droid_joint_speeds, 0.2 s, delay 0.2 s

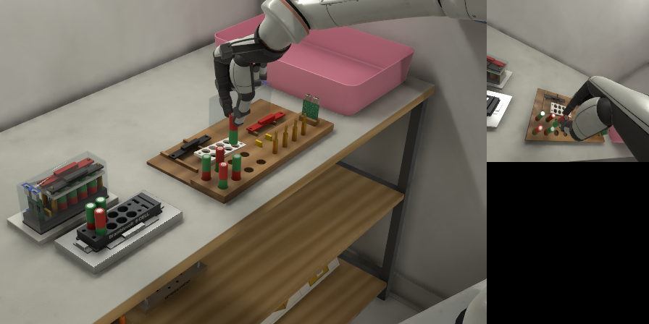R joints -15 6 106 -32 36 25, 662 135 954, 5 0 -100, 100 -6 5, 3, tips 21 49 176, 23 83 178, 9 64 89, -15 61 79, -31 60 72. Torso joints 393. Camera -342 787 1604, 70 -47 -54, -54 -84 4

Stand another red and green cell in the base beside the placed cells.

[-0.55, 0.23, -0.30, -0.60, 0.65, 0.83, 1.00, 0.000, 0.000, 0.000, 0.000, 0.000, 0.000, 0.000, 0.000, 0.000, 0.000, 0.000, 0.000, 0.000, 0.000, 0.000, 0.000]
